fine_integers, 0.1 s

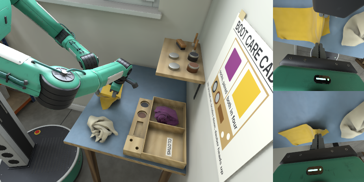R 585 -18 95, -21 12 -97, -35 -94 -4, 2. L 489 13 93, 11 2 -99, -34 -94 -6, 3. Base. Camera 576 -695 731, 15 73 -66, 99 -14 7
58523,-1775,9520,-29889,5250,3544,183,48912,1342,9341,-30492,5346,-1645,270,0,0,0

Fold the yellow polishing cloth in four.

59300,-2448,8412,-29981,4863,3582,0,49614,436,8250,-30536,5105,-1650,499,-17,-12,1
